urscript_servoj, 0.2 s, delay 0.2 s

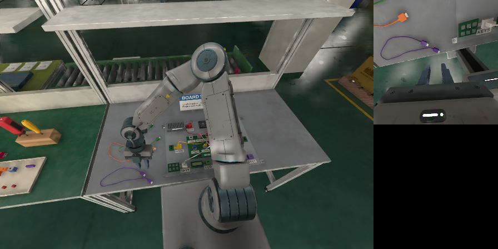R joints 5 50 65 125 136 -46 98, 280 299 154, -26 4 -96, -17 -98 1, 27. Torso joints 599. Base. Camera -3 138 802, 60 -10 -79, -16 -99 0
servoj([0.0797, 0.8699, 1.1267, 2.1881, 2.3746, -0.8114, 1.7180])
rq_move(191)
set_torso([0.599])
set_base([0.000, 0.000, 0.0000])

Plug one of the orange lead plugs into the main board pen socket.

servoj([-0.1489, 0.7366, 0.9361, 2.1606, 2.2613, -0.7178, 2.0785])
set_base([0.000, 0.000, 0.0007])
